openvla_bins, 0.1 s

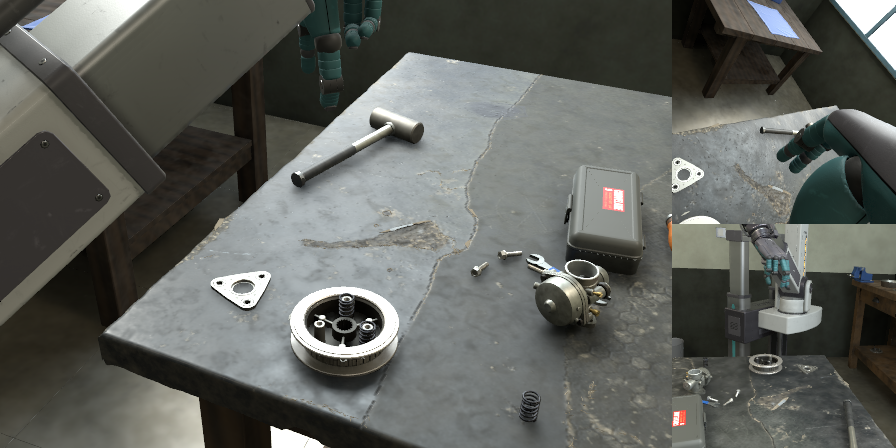R -12 -134 702, -1 84 55, -14 -54 83, 64, tips 15 8 122, 24 88 123, 6 87 123, -9 31 78, -19 32 71. Camera 573, 1 -84 -55

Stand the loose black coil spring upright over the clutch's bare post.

143 136 121 127 136 134 131 128 129 128 128 125 128 128 125 128 128 128 128 128 128 128
